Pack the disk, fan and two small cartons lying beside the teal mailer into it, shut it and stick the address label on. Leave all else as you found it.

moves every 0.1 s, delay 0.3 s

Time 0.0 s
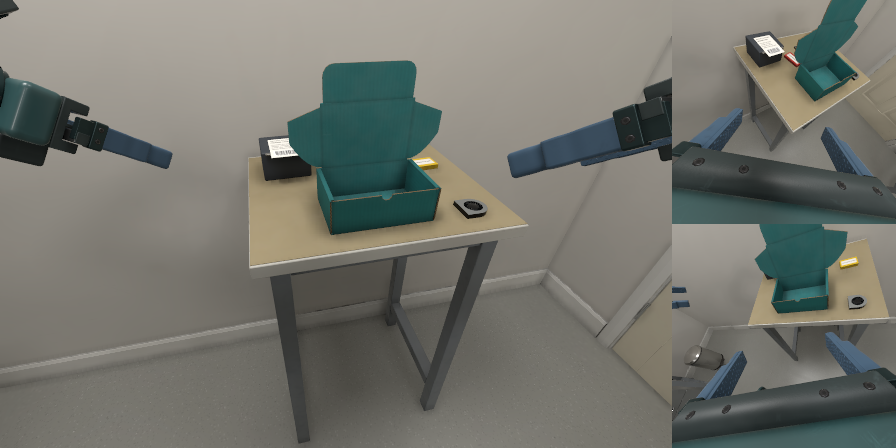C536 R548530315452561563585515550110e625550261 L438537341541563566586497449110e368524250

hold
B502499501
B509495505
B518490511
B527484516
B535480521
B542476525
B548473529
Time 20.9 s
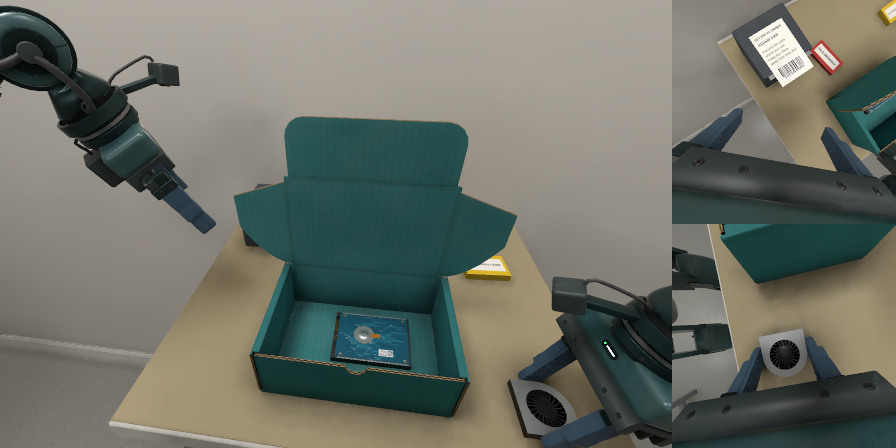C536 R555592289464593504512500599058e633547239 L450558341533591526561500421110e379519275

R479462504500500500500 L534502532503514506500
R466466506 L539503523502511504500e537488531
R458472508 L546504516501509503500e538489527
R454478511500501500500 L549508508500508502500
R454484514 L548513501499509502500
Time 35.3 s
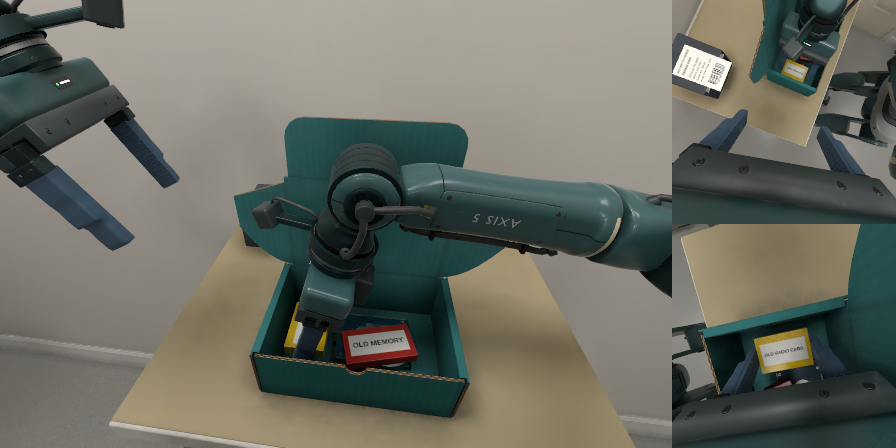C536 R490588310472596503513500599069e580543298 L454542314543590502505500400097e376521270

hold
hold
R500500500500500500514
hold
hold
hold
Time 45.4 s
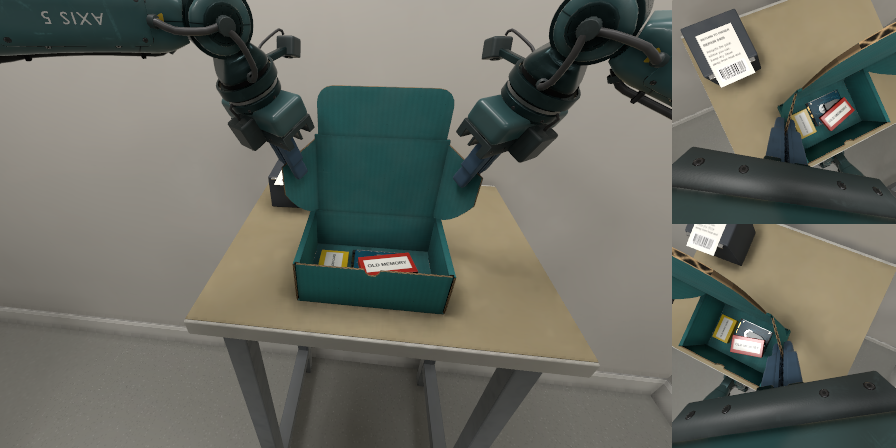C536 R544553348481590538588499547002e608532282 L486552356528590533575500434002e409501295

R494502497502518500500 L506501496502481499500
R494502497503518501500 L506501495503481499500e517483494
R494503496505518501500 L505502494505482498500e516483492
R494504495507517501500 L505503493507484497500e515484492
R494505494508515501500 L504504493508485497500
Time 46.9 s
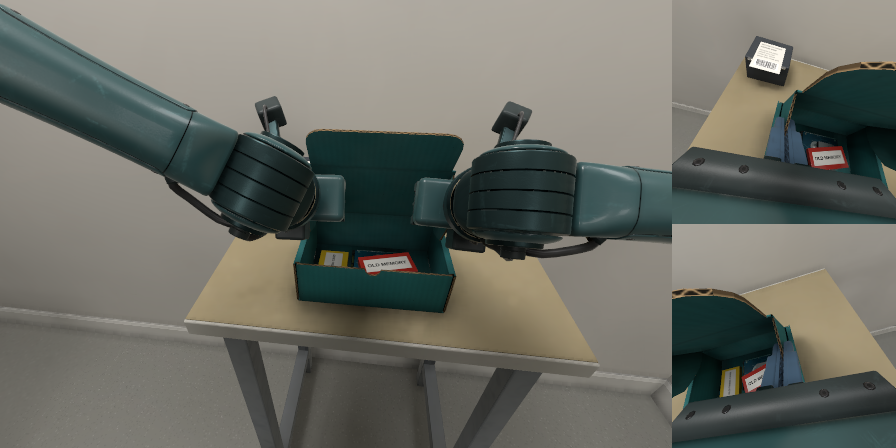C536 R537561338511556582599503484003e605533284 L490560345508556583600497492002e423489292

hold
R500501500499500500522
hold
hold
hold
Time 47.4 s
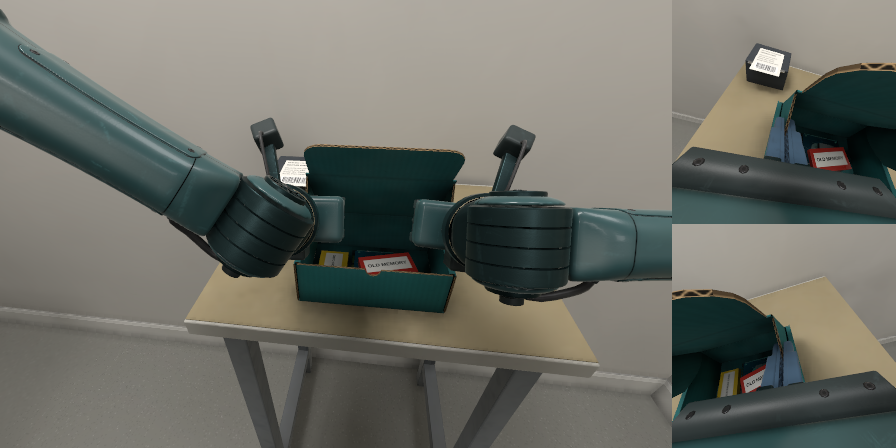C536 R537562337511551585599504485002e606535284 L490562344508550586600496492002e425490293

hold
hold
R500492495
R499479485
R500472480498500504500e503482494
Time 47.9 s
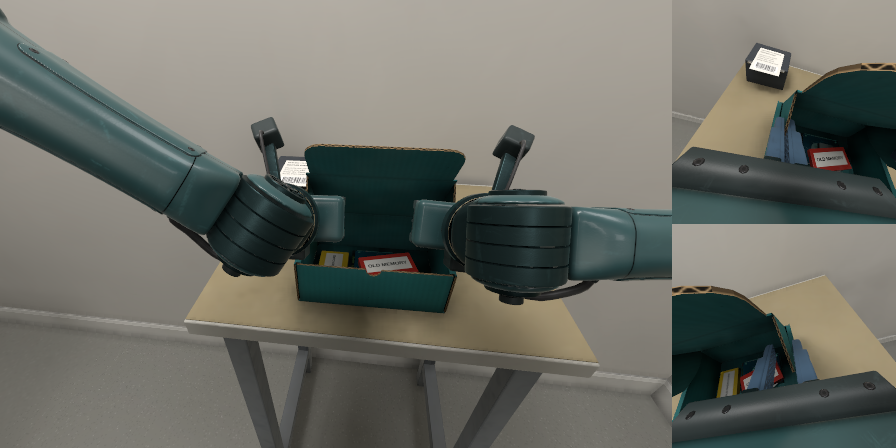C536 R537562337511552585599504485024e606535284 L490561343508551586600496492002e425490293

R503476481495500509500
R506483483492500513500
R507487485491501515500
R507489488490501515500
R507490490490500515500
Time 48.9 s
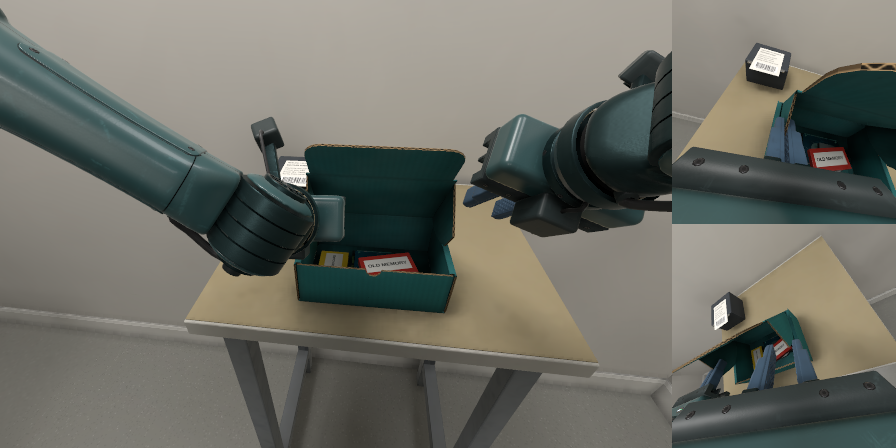C536 R541547323489570571591535479024e617531273 L490561344508551586600496492002e425490293

R507498502491499516500
R508498502491499516500
R507498503490499516500
R506498503490499515500
R505497502491499515500
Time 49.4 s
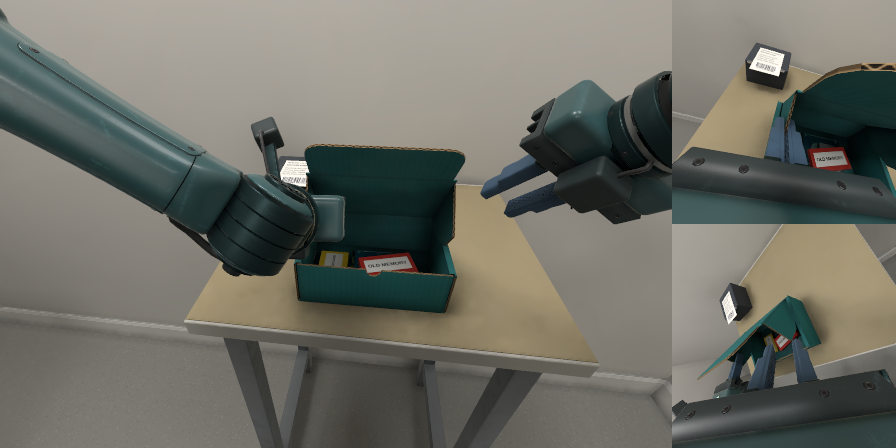C536 R544545323466575558578556473024e624537263 L490561344508551586600496492002e425490293

R505497502491499516500
R504498503490499516500
R502498503490499516500
R501497503491499516500
R500497503491499516500
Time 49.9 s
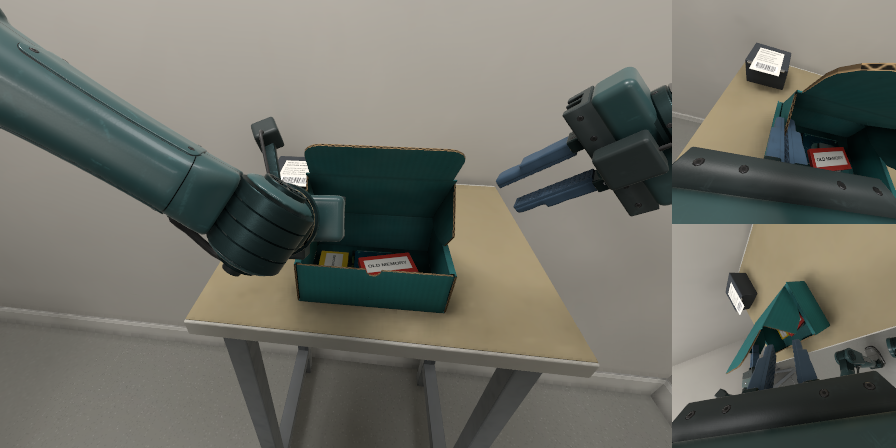C536 R547544324444571544560571463024e627541257 L490561344508551586600496492002e425490293

R499498503490499515500
R498498503490499515500
R497498504491499516500
R497497504491499516500
R496498504490499516500
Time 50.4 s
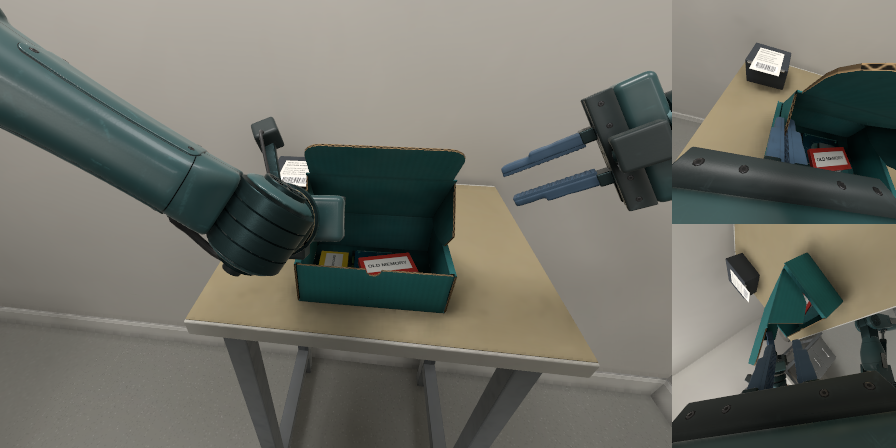C536 R547542326425558530540577450024e628546255 L490561343508551586600496492002e425490293

R495498504490499516500
R494498504491499516500
R495497504491499516500e498510501
R495497504490499516500e497509503
R495497505490499516500
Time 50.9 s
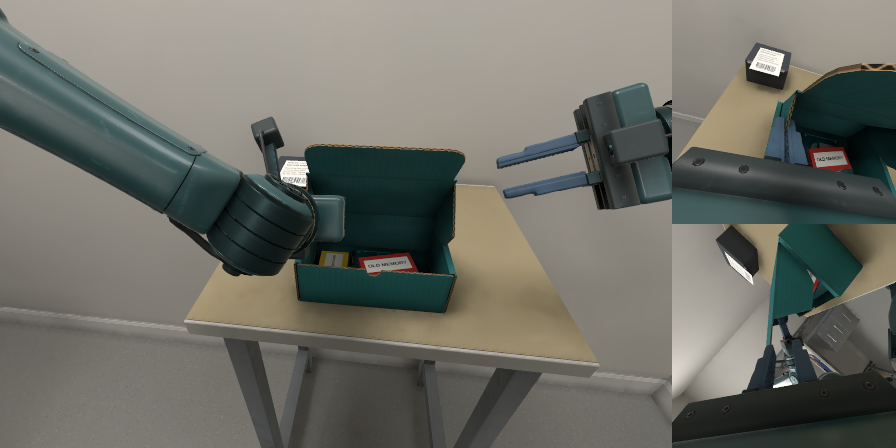C536 R545541328410538520518576437024e627552256 L490561343508551586600496492002e425490293

R495498505491499516500
R496498505491499516500
R496497505491499515500
R497497504492499512500
R498499502496499507500
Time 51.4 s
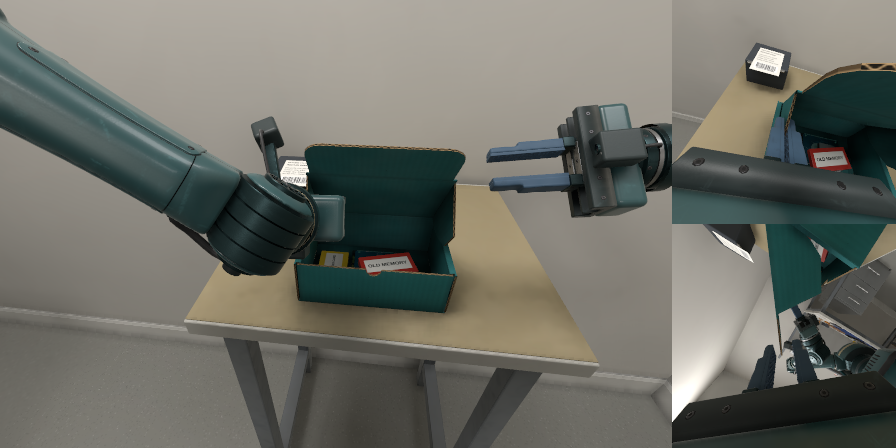C536 R543539330402513514498566425024e625558258 L490561343508551586600496492002e425490293

R499500501
R500500500500500501500
hold
R500500500
hold
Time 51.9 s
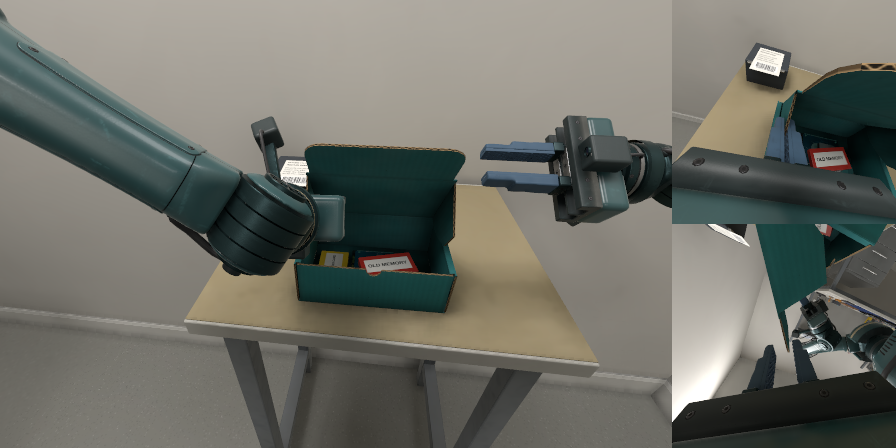C536 R542538332401499512490558419024e623563259 L490561343508551586600496492002e425490293

R494500501500499500500
R482501501500498500500
R475501502500498500500
R474501502
R481500502
R491500501
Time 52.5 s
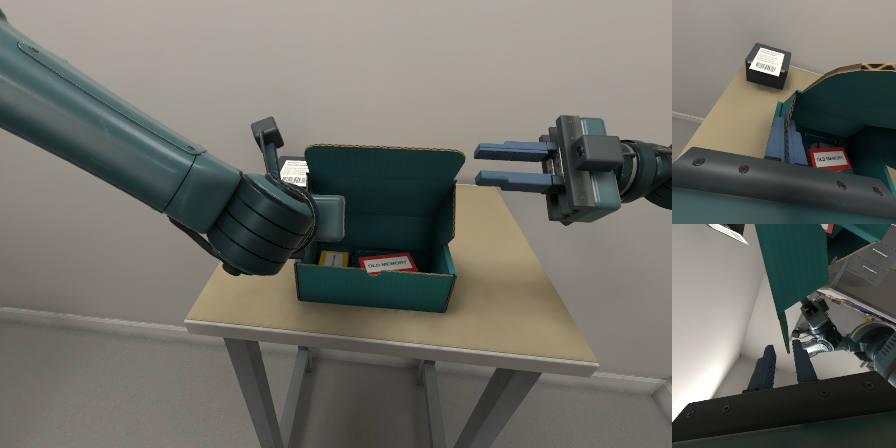C536 R538538332401499510491558419024e622563261 L490561344508551586600496492002e425490293

hold
hold
R500500500500500500476 L501501500500500500520
hold
hold
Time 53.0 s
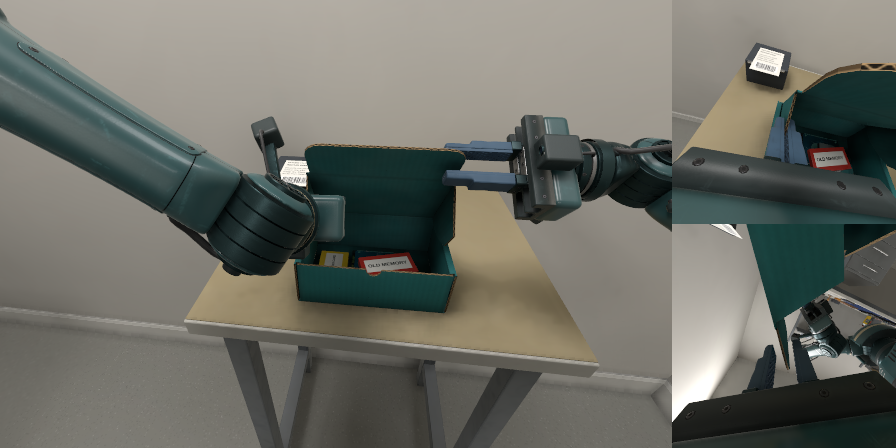C536 R530538332400499509492558419024e619564265 L490561344508551586600496492002e425490293

hold
R500501500
hold
L499497499
L495484490
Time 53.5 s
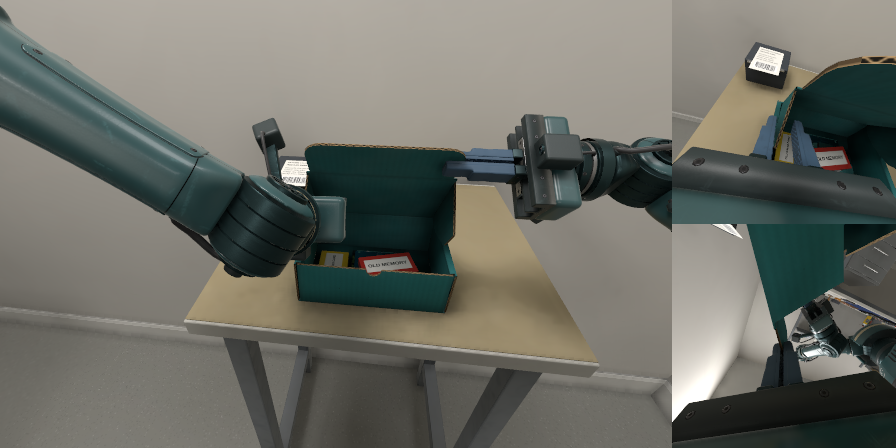C536 R530538332400499510492558419002e619564265 L490562343508551586600496492022e425490294

R500501500501500499500 L489470482e479484475
R500503498507500499500 L478468486499501500500e460494474
R500505496514500498500 L470473497499503501500e446511479
R499506494518500498500 L476469506498507504500e447520483
R499507494520500498500 L490461510497512507500
R499508493520500498500 L500462509497515508500
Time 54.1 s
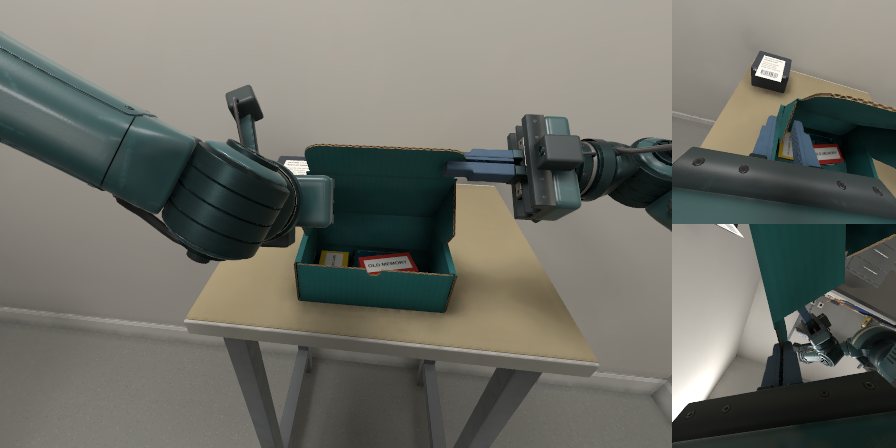C536 R530539332400499510492561421002e619564265 L486552338509551585600496492022e416487286

R500509494520500498500 L505470506498516508500
R500509494521500498500 L507482504498516508500
R500510494521500498500 L509491502498517509500
R500510494520500498500 L509496501498517509500
R500510494520500498500 L509497500497516508500e498501501
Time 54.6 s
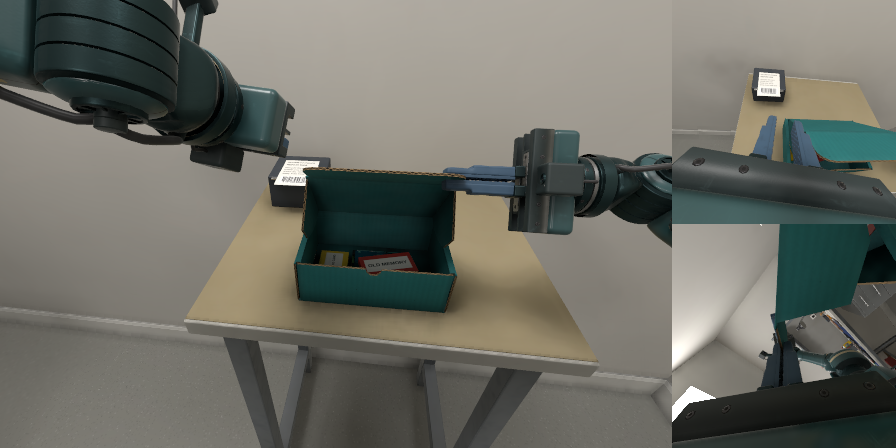C536 R530542329400499510494584446002e620568262 L480534341521557580596506471022e398493277

R500510495521500498500 L508497500497516508500e500501502
R500511495521500498500 L509496500498517508500e501502503
R500511496520500498500 L508497500498517508500
R500511497520500498500 L507497499498516509500
R500511497520500498500 L507498499498516509500
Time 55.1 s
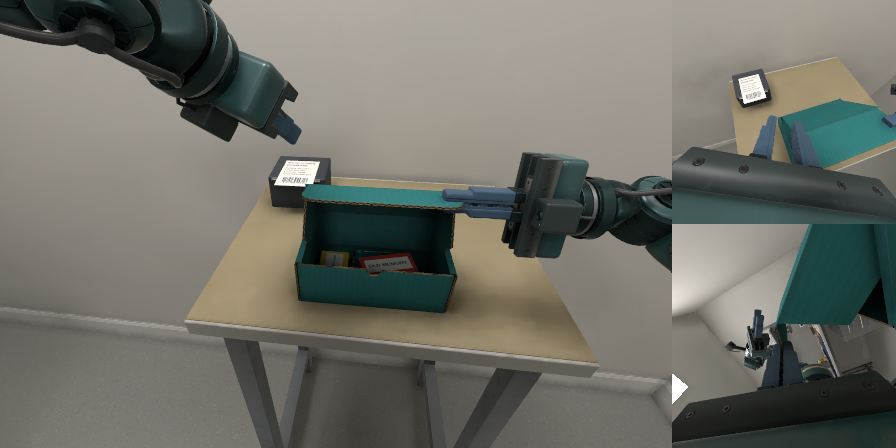C536 R530547325400499509497598479002e619574258 L484531342534564569581518444022e396494277

R500511497520500498500 L507498499498517508500
R500510498520500498500 L506498498497517508500
R500510498519500498500 L505498498498516508500
R500510499519500498500 L504499497498516508500
R500510499520500498500 L504499497498516508500
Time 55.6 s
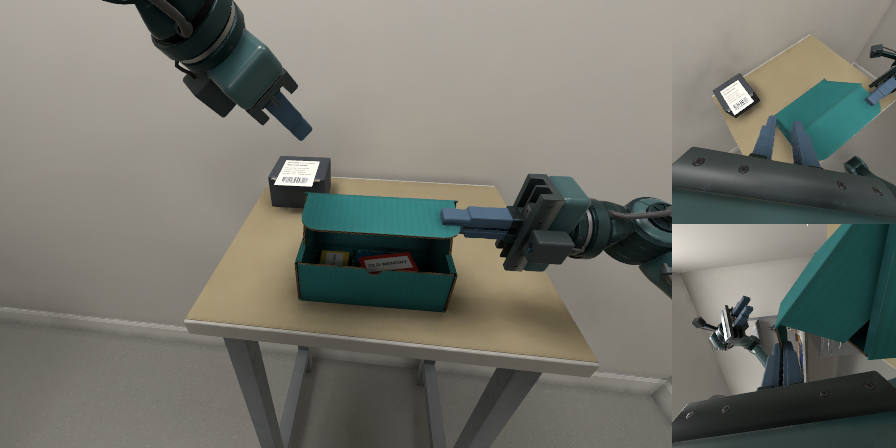C536 R530552323400499509501599516002e617579255 L488529341542572555557526422022e397496281

R500509500520500499500 L503500497498517508500
R500509501520500499500 L503500497498517508500
R500509501520500498500 L502500497498516508500
R500509501520500498500 L502500496498516509500e511497507
R500508502520500499500 L502500496498516508500
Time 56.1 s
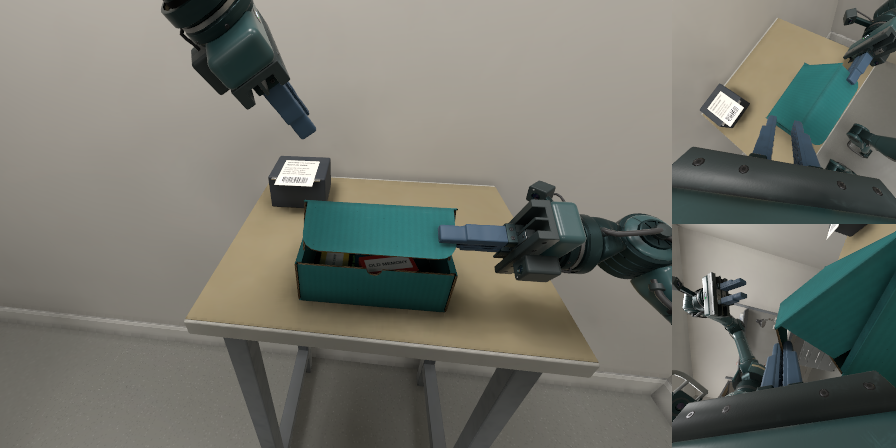C536 R530558323400500509504587549002e615584254 L490529340545581538527529408022e400498286

R500507503520500499500 L502499497498515507500
R500507503520500499500 L501500499498510505500
R500508502518500499500
R500513497511500500500
R499517491502500501500
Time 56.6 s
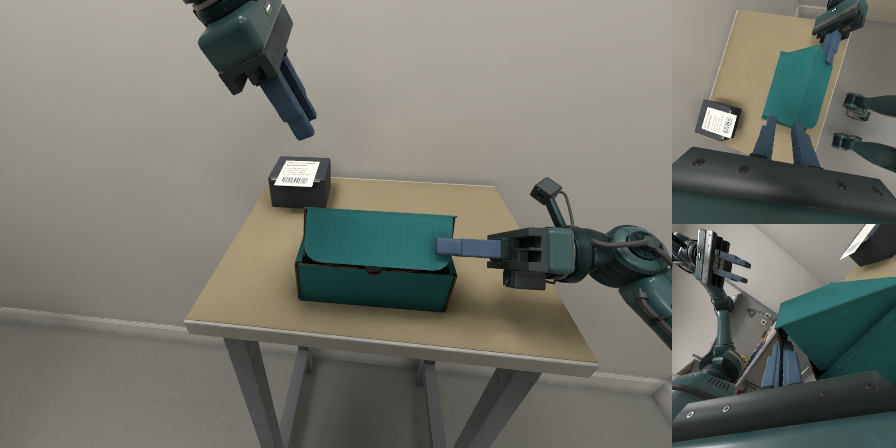C536 R530562324400500509507564576002e611589253 L491529338541588522495527404022e406498290

R499515489491500502500
R499509490484500502500
R499501493481500502500
R499495496481500502500
R500485500481500503500
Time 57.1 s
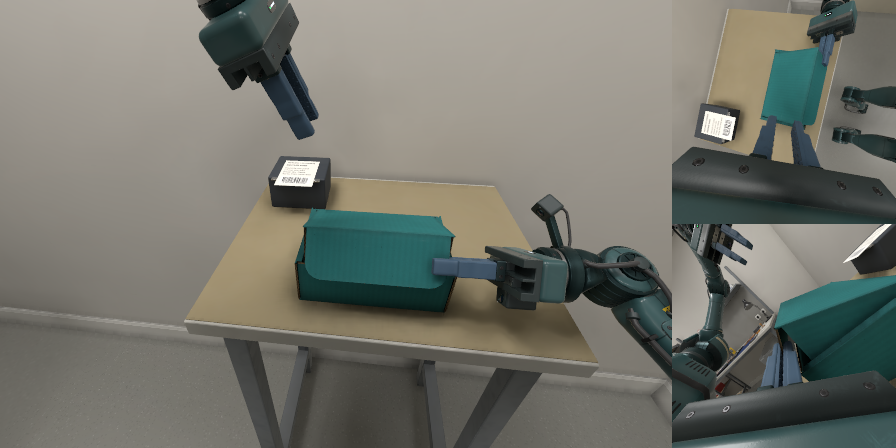C536 R530569321400499510508555583002e610592249 L492529338540589520491526404022e407498291

R501478504481500502500
R501475506481500502500
R501476508481500502500
R501476509482500502500
R501478510483500502500
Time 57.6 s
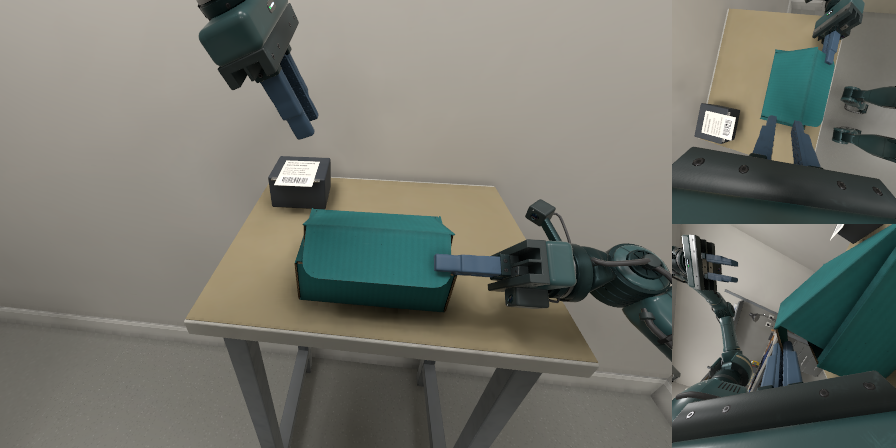C536 R529564320400500510505581558002e614588250 L492529338540589520491526404022e407498291

R501486507489500502500
hold
hold
hold
R500500500501500500512 L500499500500500500540
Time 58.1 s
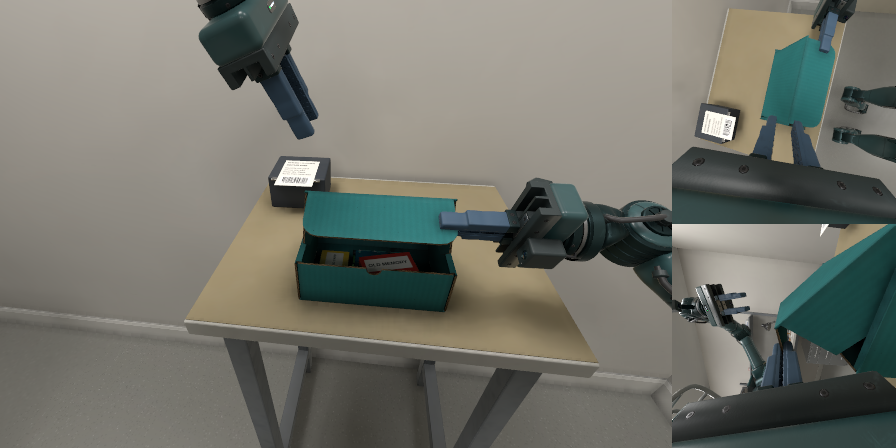C536 R530553324400500510503595531002e616581256 L492529338540589520491526404022e407498291

L500499500500500500540
R500500500 L500500500500500500540
R502500500 L500501500500500500538
R510500499
R521501498
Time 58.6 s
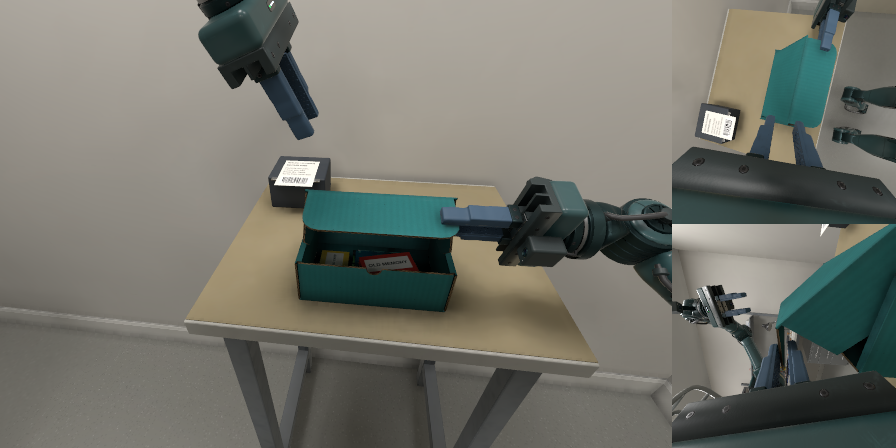C536 R530553324400500510502595531014e616581256 L492528338540589520491526404031e407498291

R531501497
R537501498
R540501507504499499500
R539502518509499497500
R536503531513498495500
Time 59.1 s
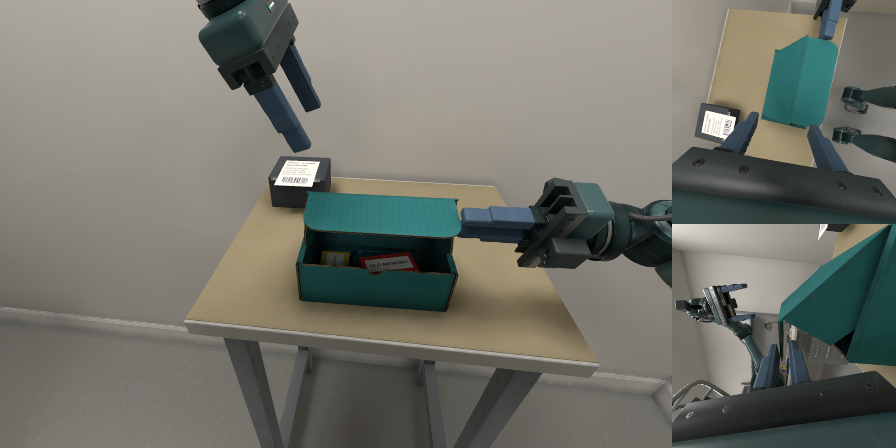C536 R538553324400499510502595531014e619580252 L492529338540589520491526404069e407498291

R532505539516498493500
R526507542517498493500
R522508541517498492500
R517510539517498492500
R511512536517498492500 L503501499
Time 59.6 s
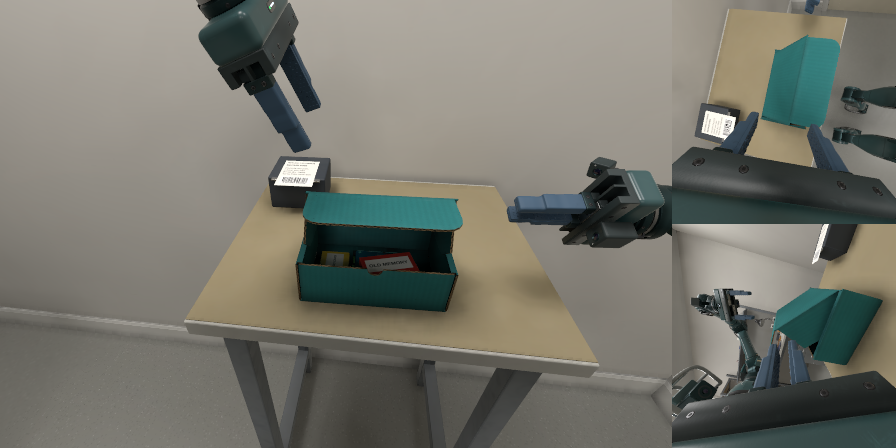C536 R557555335400504508508588547014e617576259 L492529338540589520491526404069e407498291

R504514533516498491500 L517503498
R499515530516498490500 L534505497
R494516527516497490500 L543505496
R489516523516497491500 L543505495e533490508
R483515519516497490500 L542505496e534491506
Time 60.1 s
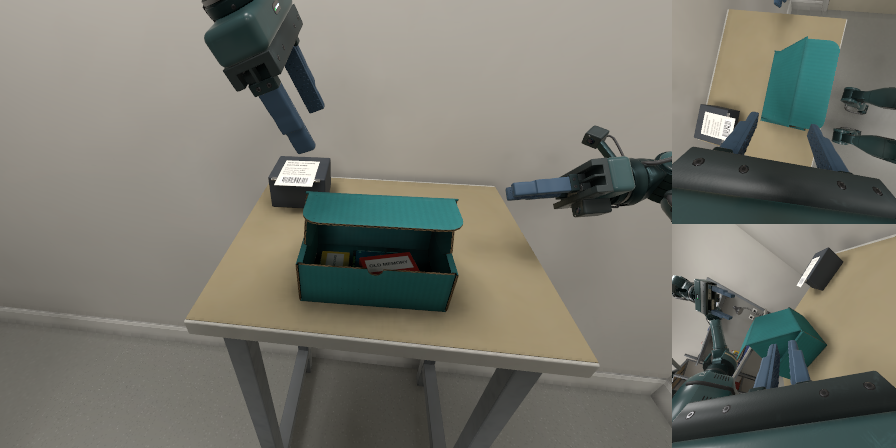C536 R566560355402516507516568572014e606567279 L494529338540589520491526404069e409498292

R480514515516497490500 L543506496
R474513510516497490500 L543506496
R469512506516497489500 L540505496
R466511503515497489500 L527503497
R465510502515497490500 L512501498
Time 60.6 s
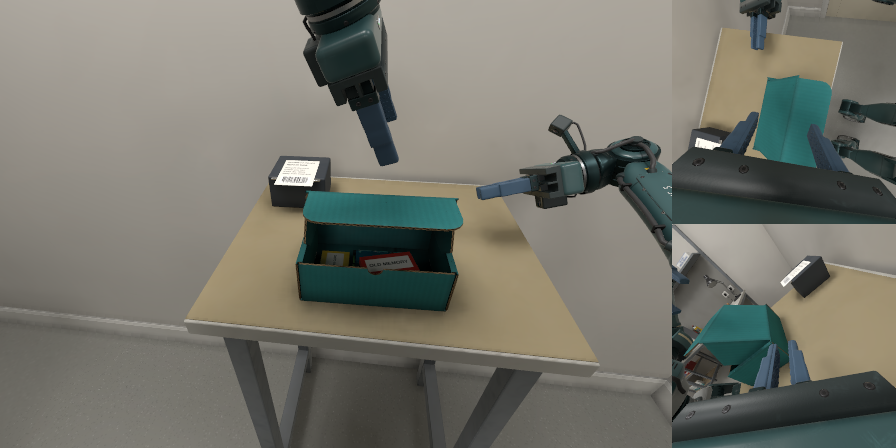C536 R559568366405531508521540589014e596560289 L517532335540589520491526404069e427493297

R463510502515497490500 L503500500
R465509501514497491500 L500500500
R477506501509498494500
R490503501504499497500
hold
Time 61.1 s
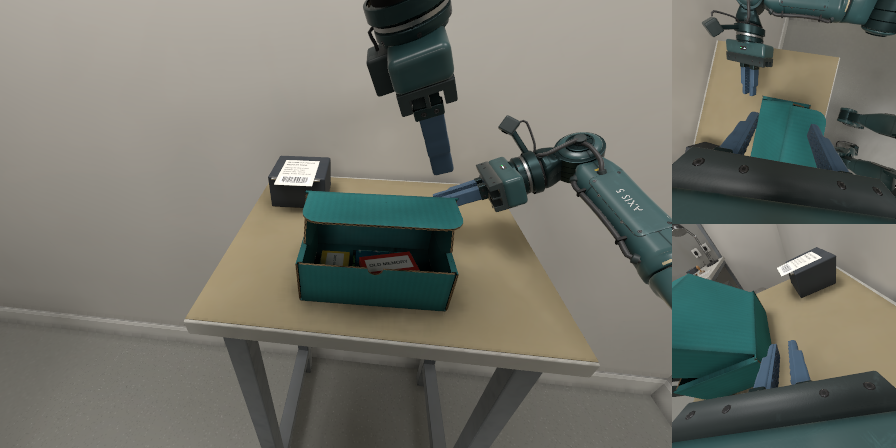C536 R541574368412545514520509598014e595566287 L529533334540589520491526404069e437493298

hold
hold
R494503496500495500486 L500517491
R489506492500489500500 L500533484
R486507490500486500500 L499537486500499500500e495502501
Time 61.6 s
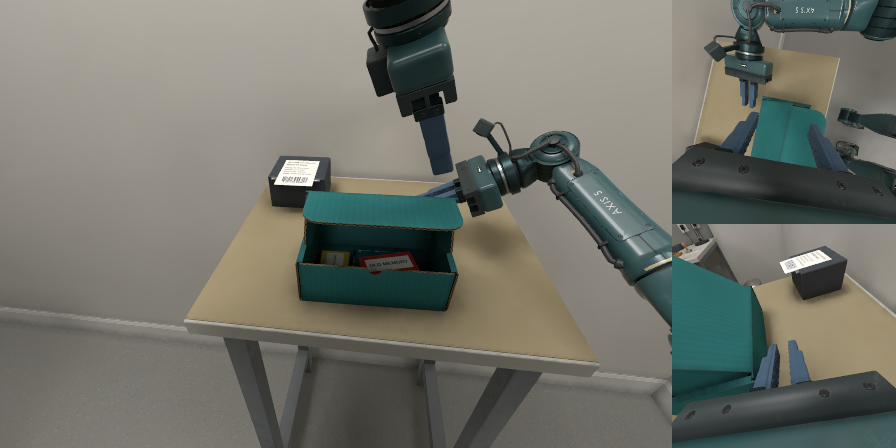C536 R535575369415549516518500598014e594567288 L529533334540589520491526404069e437493298

R488506490500487500500 L500531493
R490505490500488500500 L500528498
R493504491500490500500 L500527502
R497502495500494500500 L500525507
L501523512
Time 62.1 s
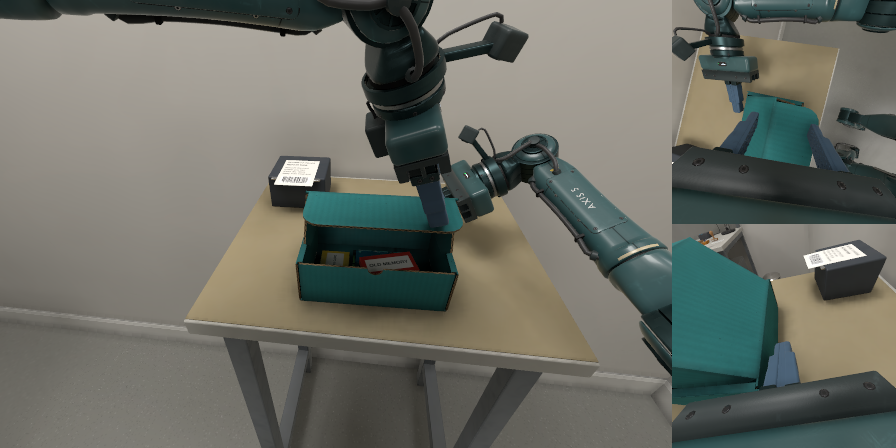C536 R529578364413550499499499600000e588566291 L529548329540589521492526404069e435494299

R500500500 L501520517
L502517520
L501515514
L501515506
L500514500
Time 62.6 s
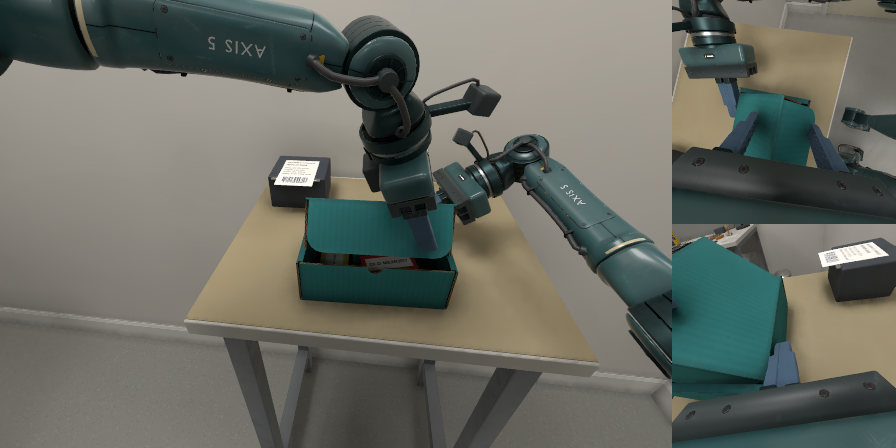C536 R528579363413550493491499600000e585564293 L529560335540589520492526404069e436500303

L500514497
L499515496
L499515495499500501500e502500501
L499509494493500501500e502505503
L499503492486500502500
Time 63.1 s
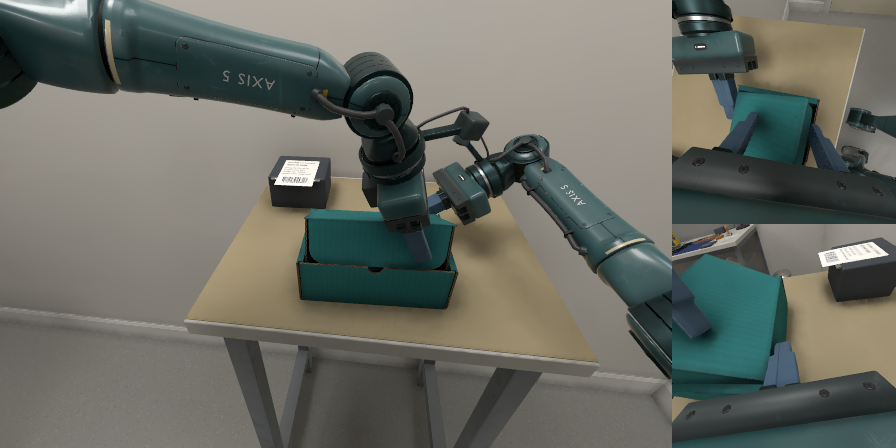C536 R528579363413550493492499600000e586564293 L530567336540589522492527404070e437503305

L499503491481500502500
L499506492480500502500
L500508494480500502500
L500508496481500502500
L500505497487501501500
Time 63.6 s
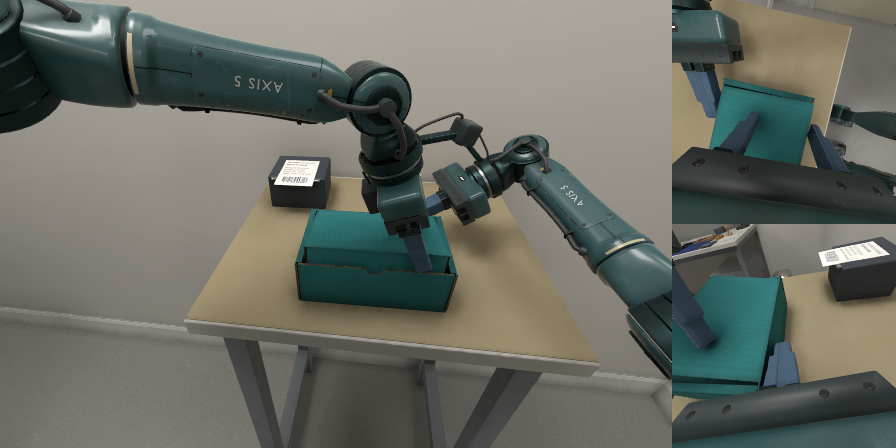C536 R528579362413550493491499600000e586564293 L529570333538593501492505400069e438509309

hold
hold
hold
R501484506500500500520 L496487499500500501472
R501469511 L489472502502500501500
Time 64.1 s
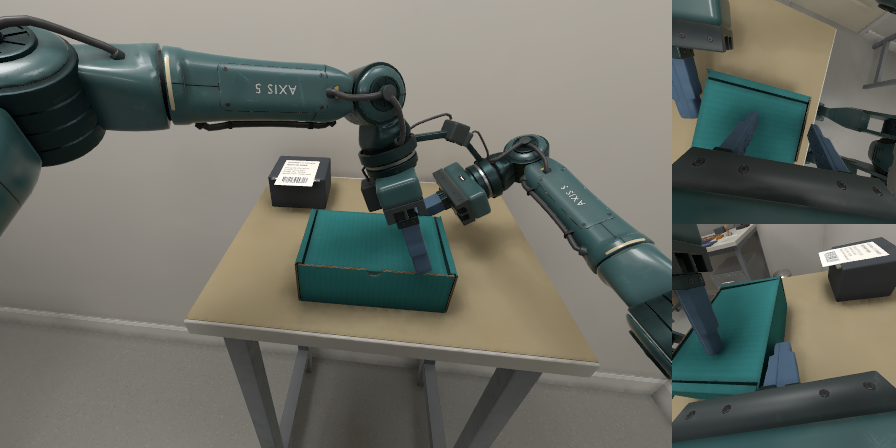C536 R528579363413550493492499600000e586564293 L529572333537592485491488401069e441515311

R503466507499503497500 L473473509508500501500
R505474500498507493500 L459486514514501503500e466480487
R509483496497511490500 L452493518517501504500
R510489494497513489500 L450494519517500503500
R510493493497514488500 L450497520517500503500
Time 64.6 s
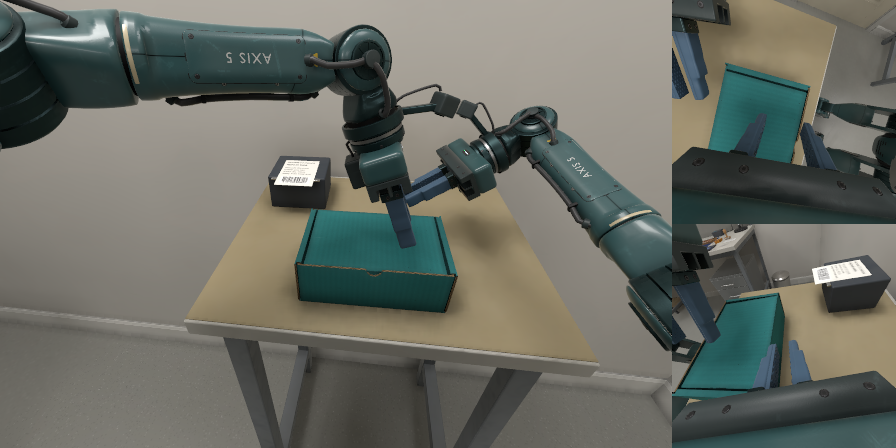C536 R529568365415552495495501600020e584557295 L521563335535593493492496400044e436510309

R510494492497514488500 L451498522517500504500
R511493492497513488500 L453498525517499505500e468495482
R511493492496513488500 L455499528517498504500e471497482
R511492492496514488500 L460501530517498504500
R511493491496514488500 L465503531517497504500
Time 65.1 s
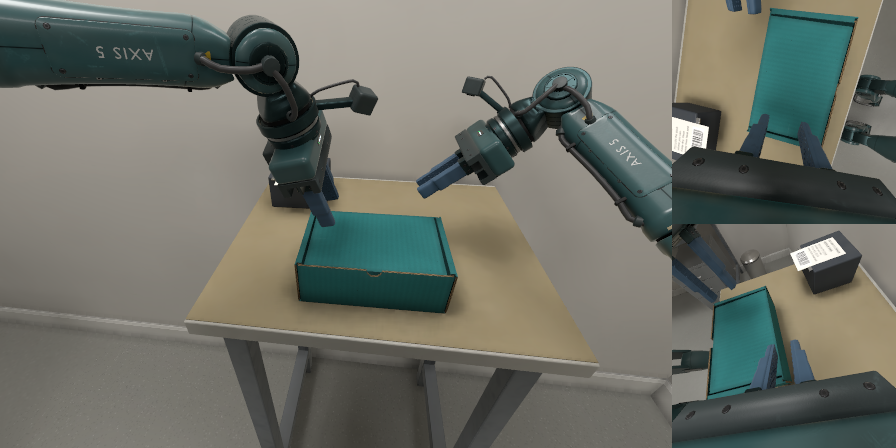C536 R534563361428569511519504598020e595555290 L495561346529593523491527404041e415505300

R512492492497513488500 L476504532517496505500
R512493492497513488500 L485506533517495505500
R512493491496513488500 L495508535516495505500
R512492491496513489500 L501508535516495504500
R508495494498509492500 L504508535517495504500e518509516
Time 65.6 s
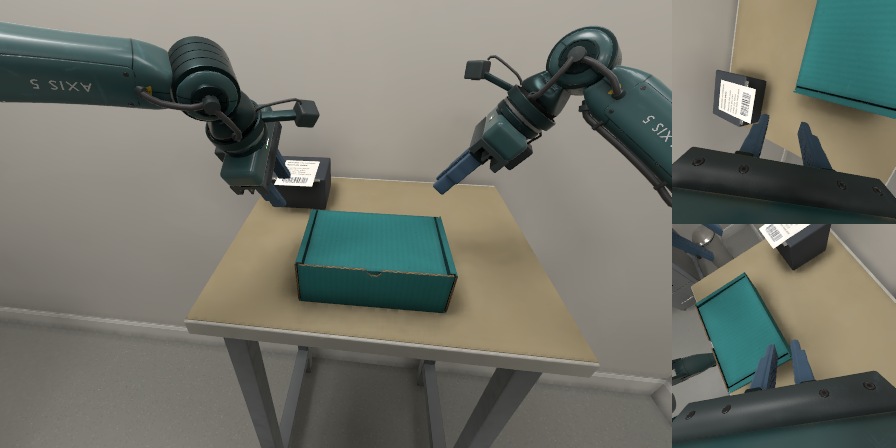C536 R540559357449584522544503590020e601549287 L477562362520583552493555417041e404505294

R503498497 L504508533516495504500e516514517
R500500500499500499500 L502505523511496502500
L501502510505498501500
hold
hold
